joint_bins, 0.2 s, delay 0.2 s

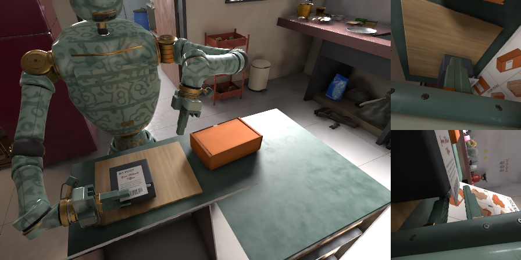R joints 60 20 -35 58 145 -86 31, 624 -65 903, 4 99 -12, 1 12 99, 25. L joints 97 47 -72 111 126 -102 7, 502 146 983, 11 -33 -94, 99 5 10, 0. Torso joints 240. Base. Camera 1032 -20 1412, -73 30 -61, 40 92 -2

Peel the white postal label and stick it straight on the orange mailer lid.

128 128 128 128 128 128 128 1 128 128 128 128 128 128 128 0 128 128 128 128
